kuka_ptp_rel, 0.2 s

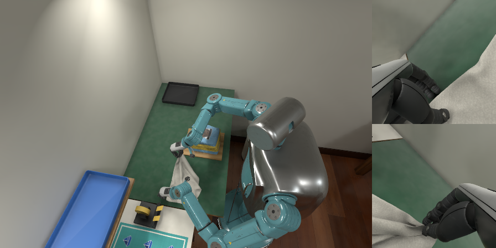R joints 73 39 -80 112 33 -83 78, 522 -145 98, 0 -1 -100, 100 -9 0, 0, tips 15 37 125, 23 49 125, 5 49 127. L joints 48 19 -55 91 17 -74 45, 555 82 18, -1 0 -100, -99 14 1, 32, tips 15 -23 124, 21 -70 126, 4 -70 125. Torso joints 282. Base. Camera 356 466 1195, 10 -61 -78, -99 -9 -5

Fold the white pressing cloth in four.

R: PTP_REL {A1 0.00, A2 -0.02, A3 0.00, A4 -0.07, A5 0.01, A6 0.03, A7 -0.03}
L: PTP_REL {A1 -0.20, A2 -0.09, A3 -0.08, A4 -0.47, A5 -0.19, A6 0.51, A7 -0.02}
L: GRIP(32.0)
